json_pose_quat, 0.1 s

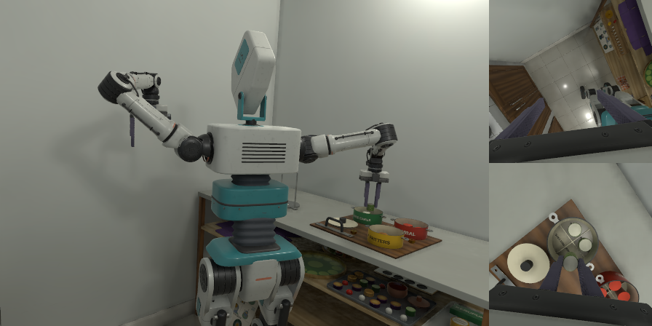R 152 -692 104, 0 0 -100, -49 -87 0, 35. L 330 341 363, 0 0 -100, 0 -100 0, 128. Base. Camera -1176 515 527, 92 -37 -15, -36 -93 6
{"right": {"position": [0.152, -0.692, 0.104], "rotation": [0.001, -0.968, 0.251, 0.001], "gripper": 0.035}, "left": {"position": [0.330, 0.341, 0.363], "rotation": [0.000, 1.000, 0.000, 0.000], "gripper": 0.128}, "base": [0.000, 0.000, 0.000]}

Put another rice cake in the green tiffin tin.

{"right": {"position": [0.153, -0.693, 0.104]}}
